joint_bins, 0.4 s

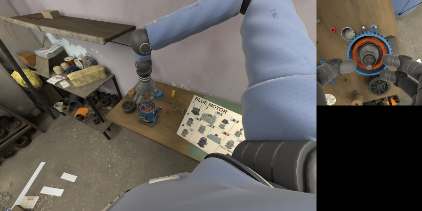R joints 114 35 -113 128 -71 10 69, 597 -125 199, 1 1 -100, -38 93 0, 44, tips 0 -35 160, 15 32 161, -15 31 160. Torso joints 749. Base. Head -20 49. Camera 131 -32 712, 61 -22 -76, -34 -94 0

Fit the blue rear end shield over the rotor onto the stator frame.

135 128 130 128 127 136 128 65 128 131 128 128 126 128 128 128 128 129 128 128 128 128 128
